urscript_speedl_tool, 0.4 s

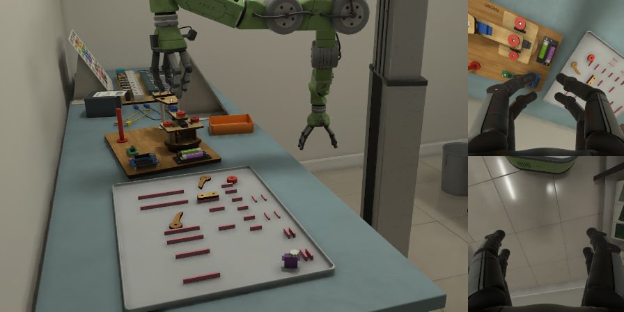R 339 716 1962, 0 100 0, -100 0 -6, 126, tips 18 -74 147, 18 74 147, -18 74 147, -18 -74 147. L -168 272 1222, 3 100 -5, 68 -6 -73, 31, tips 18 23 146, 18 -23 146, -18 -23 146, -18 23 146. Base. Camera 1314, -1 36 93, 100 3 0

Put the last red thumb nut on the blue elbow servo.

speedl(in_tool([0.000, 0.000, 0.000, 0.00, 0.00, 0.00]), a=5) # right
rq_move(0) # right
set_thumb([0.000, 0.000, 0.000]) # right
set_index([0.000, 0.000, 0.000]) # right
set_middle([0.000, 0.000, 0.000]) # right
set_ring([0.000, 0.000, 0.000]) # right
speedl(in_tool([-0.081, 0.205, 0.046, -0.02, -0.02, -1.29]), a=5) # left
rq_move(192) # left
set_thumb([0.000, 0.000, 0.000]) # left
set_index([0.000, 0.000, 0.000]) # left
set_middle([0.000, 0.000, 0.000]) # left
set_ring([0.000, 0.000, 0.000]) # left
set_base([0.000, 0.000, 0.000])
